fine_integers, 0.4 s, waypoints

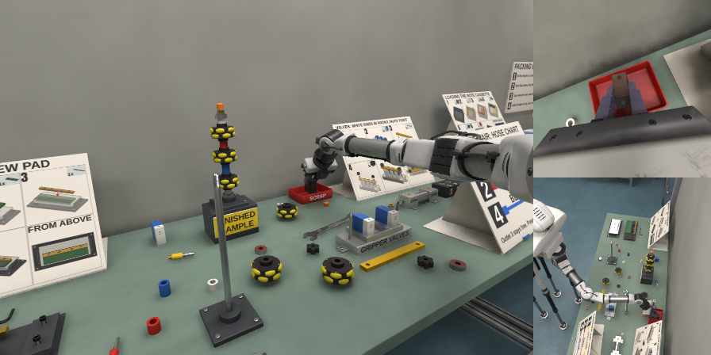R 1049 -47 920, 67 5 -74, 7 -100 -1, 23. Base. Camera 82 354 1238, 93 -22 -28, -25 -97 -5
104869,-4682,91969,-29028,-924,-11161,2346,0,0,0

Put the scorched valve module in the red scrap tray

104820,-4744,90792,-29024,-919,-11188,4646,-2,-7,0
